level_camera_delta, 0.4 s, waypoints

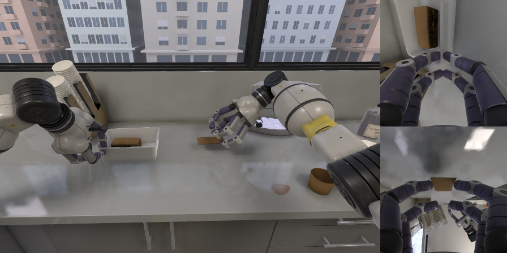R 111 425 728, -73 68 -5, 7 0 -100, 50, tips 30 -38 212, 29 38 212, -29 27 208, -29 -27 208. L -386 430 619, -4 82 57, 5 57 -82, 2, tips 29 10 235, 29 -17 234, -29 -11 234, -29 9 234. Camera 509, 0 46 89, 100 0 0

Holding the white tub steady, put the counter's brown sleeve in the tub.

R500494500500500500485t500508496i500490496m500500500r500500500 L500499500500499499498t500493497i500511495m500509496r500491496
